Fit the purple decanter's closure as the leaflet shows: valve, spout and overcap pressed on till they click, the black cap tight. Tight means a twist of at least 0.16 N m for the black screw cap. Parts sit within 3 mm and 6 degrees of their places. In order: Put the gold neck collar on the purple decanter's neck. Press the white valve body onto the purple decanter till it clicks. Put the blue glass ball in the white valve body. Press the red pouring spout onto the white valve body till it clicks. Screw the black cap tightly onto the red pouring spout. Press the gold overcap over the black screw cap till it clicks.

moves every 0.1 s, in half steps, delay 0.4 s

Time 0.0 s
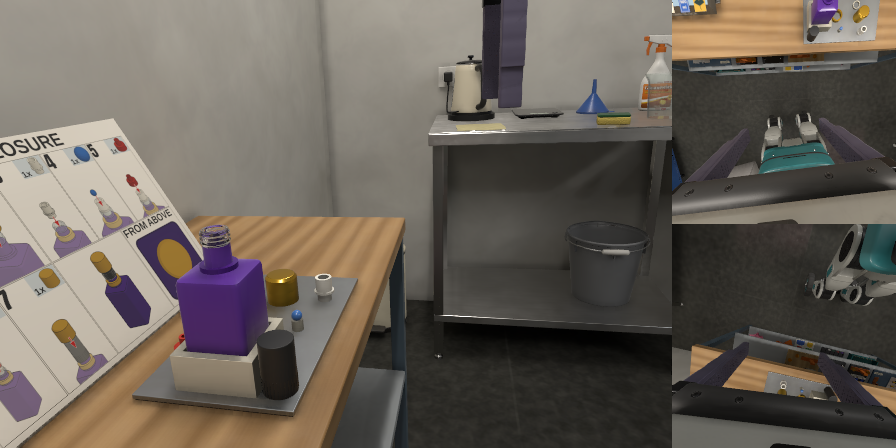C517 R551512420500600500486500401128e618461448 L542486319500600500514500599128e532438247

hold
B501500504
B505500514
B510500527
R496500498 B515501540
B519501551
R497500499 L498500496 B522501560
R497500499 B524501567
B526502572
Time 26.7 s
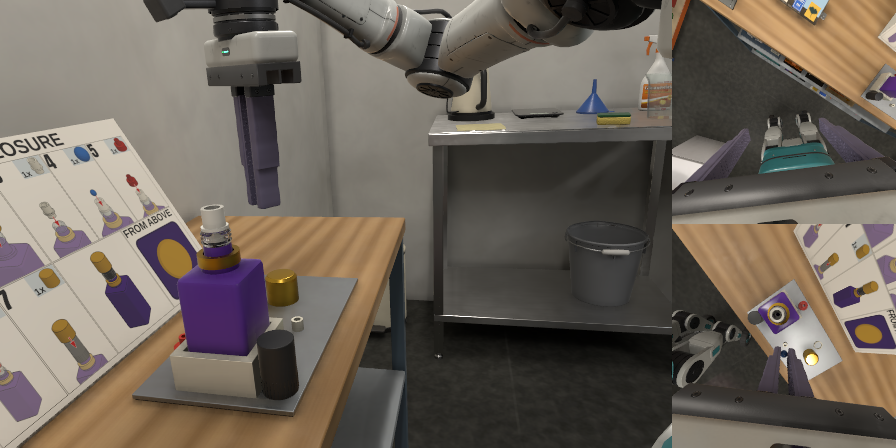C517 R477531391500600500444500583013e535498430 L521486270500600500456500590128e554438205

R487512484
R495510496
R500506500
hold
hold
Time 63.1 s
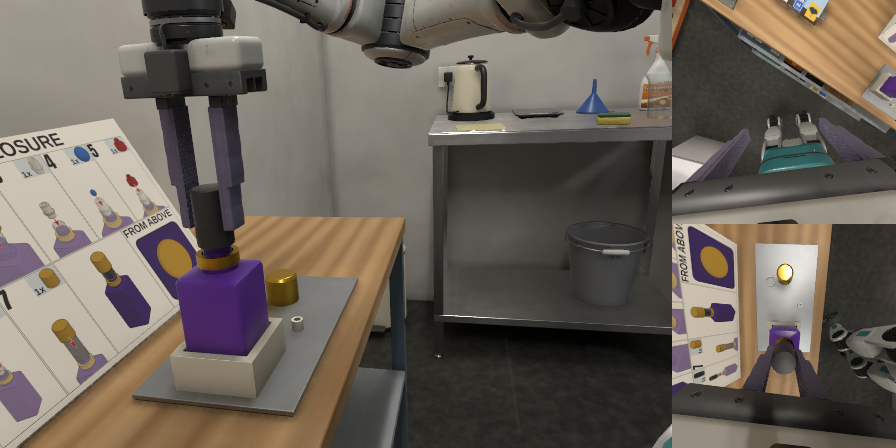C517 R466535379499600500591501460037e520488427 L521486270500600500456500590128e553439205

hold
hold
hold
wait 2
R500496500
R500478500500496500500
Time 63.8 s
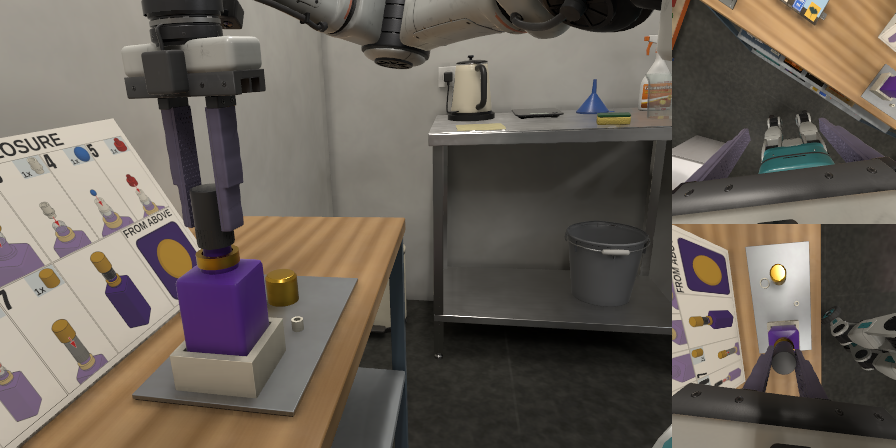C517 R467535379500600500590500455038e520488427 L521486270500600500456500590128e553439205

R500458500500490500500
R500440503500476500500
R502436510500464500500
R505460528500462500500e507496504
R510490546500464500500e531504513
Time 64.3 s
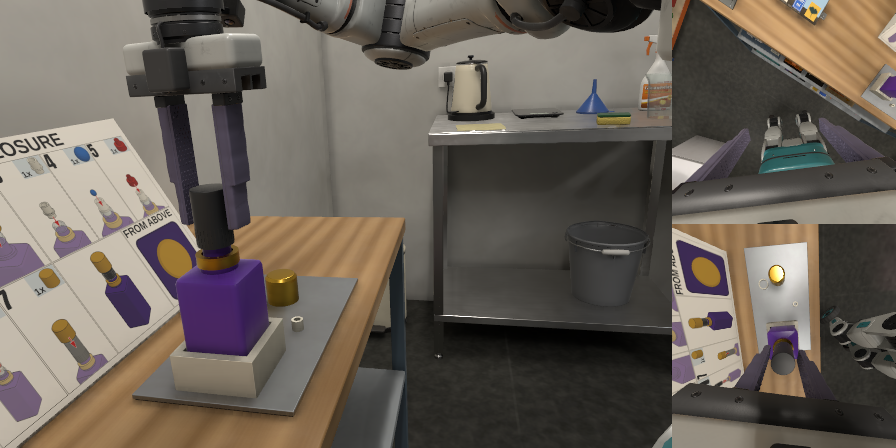C517 R467533379500600500589500455050e520488427 L521486270500600500456500590128e553439205

R515514566500458500500e548512518
R517528581503450500512e557524517
R518538587503444500500
R519546585500442500500
R516556580500442500500
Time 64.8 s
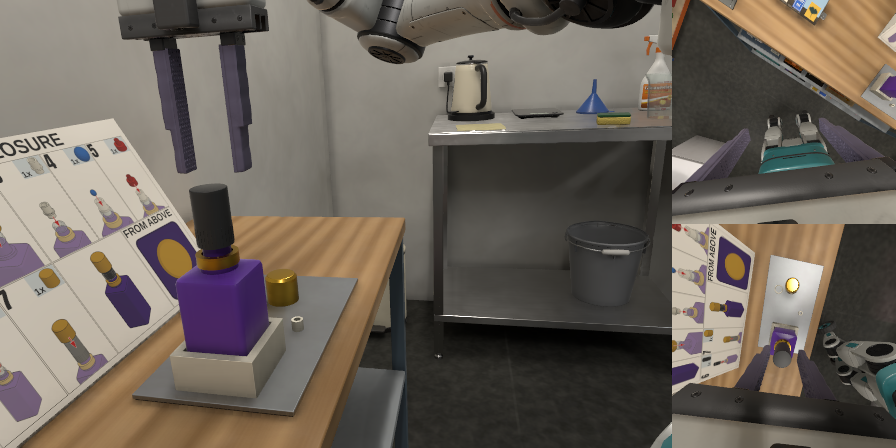C517 R468521385500600499599500484050e521486427 L521486270500600500456500590128e553438205

R515566574502442501500
R515574563502442501500e549536498
R511580552502442501500e541544493
R507586538502444501500
R505588528500446500500e526532491
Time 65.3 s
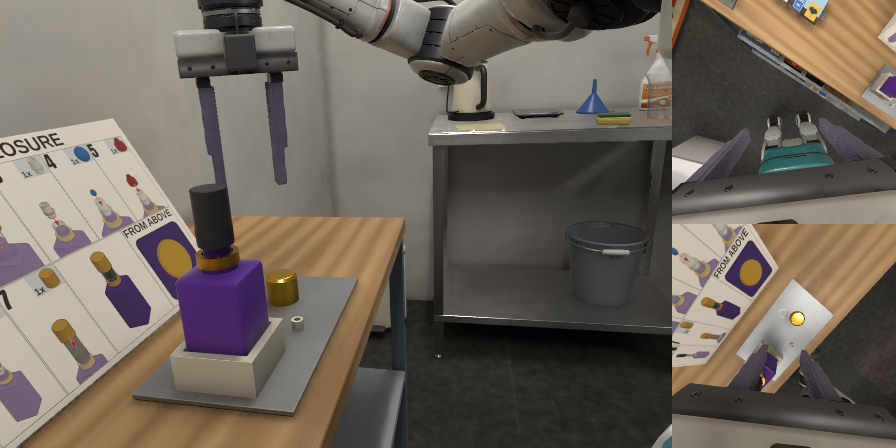C517 R473533407500600499594500534062e538495431 L521486270500600500456500590128e553438205

R504574517500456500500e516530490
R500556506502472501500
R502532501502486501500
R500510500
hold
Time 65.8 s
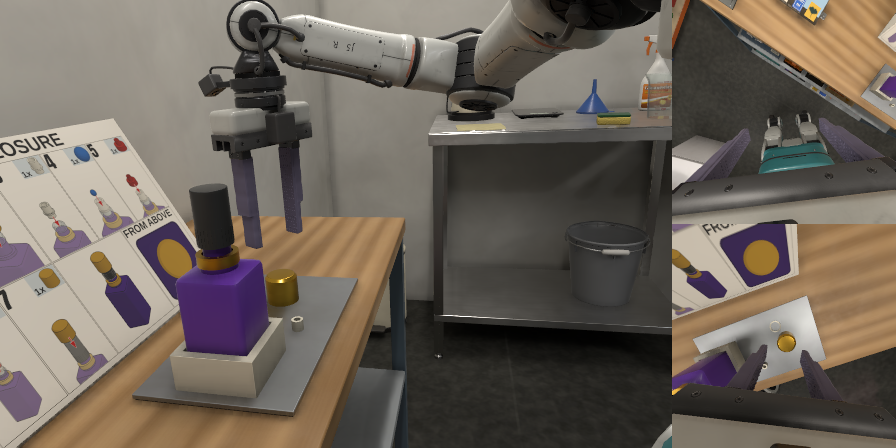C517 R476555420500600500563500577062e548504429 L521486270500600500456500590128e553438205

R500500500500500500500
hold
R500512500
R500526500
R500536500
R500540500e502516494
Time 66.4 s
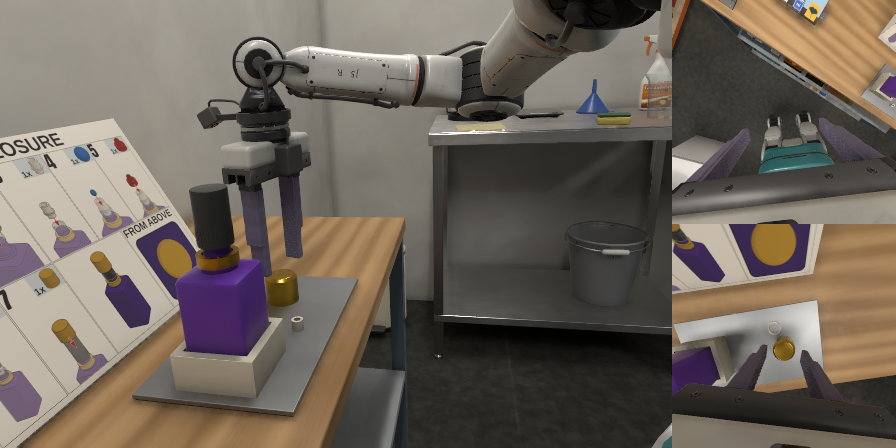C517 R476563421500600500552500585062e550507428 L521486270500600500456500590128e553438205

R500538500e502528489
R500532500e502526489
R500520500
R500508500
hold
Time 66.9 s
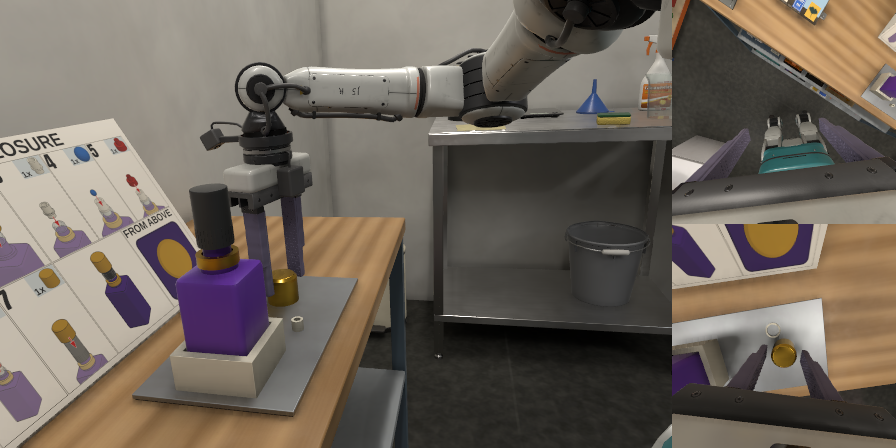C517 R476572421500600500552500585062e550509428 L521486270500600500456500590128e553439205

R500500500500500500472
hold
hold
hold
hold
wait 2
